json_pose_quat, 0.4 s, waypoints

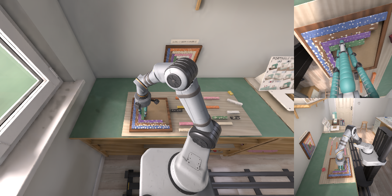R 426 193 850, 0 0 -100, 86 50 0, 32. Base. Head 0 50. Camera 17 168 1519, 64 0 -77, 0 -100 0
{"arm": {"position": [0.426, 0.193, 0.850], "rotation": [0.000, -0.498, -0.867, 0.001], "gripper": 0.032}, "base": [0.000, 0.000, 0.000], "head": [0.001, 0.881]}

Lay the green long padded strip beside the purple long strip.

{"arm": {"position": [0.425, 0.194, 0.850], "rotation": [0.000, -0.501, -0.865, 0.001], "gripper": 0.045}}
